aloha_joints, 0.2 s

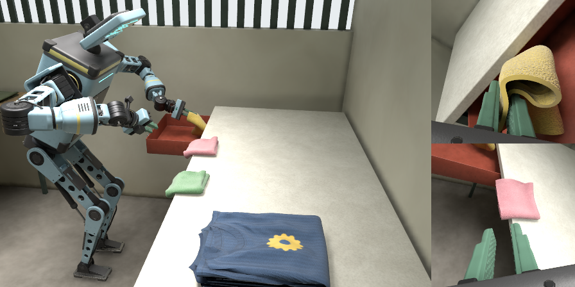R joints 146 88 -123 124 127 -38 -92, 456 -275 979, 39 75 -54, 81 0 58, 20. L joints 78 74 -95 121 -36 -51 52, 518 355 808, 95 -4 -30, -29 -45 -85, 10. Torso joints 385. Base. Camera 867 -1624 1540, -10 91 -41, 99 12 0
[1.368, 1.300, -1.650, 2.113, -0.625, -0.887, 0.902, 0.09, 2.557, 1.533, -2.147, 2.156, 2.210, -0.661, -1.599, 0.18, 0.385, 0.000, 0.000, 0.000]

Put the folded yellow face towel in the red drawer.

[1.372, 1.285, -1.656, 2.156, -0.551, -0.914, 0.824, 0.00, 2.556, 1.532, -2.147, 2.155, 2.211, -0.660, -1.600, 0.18, 0.385, 0.000, 0.000, 0.000]
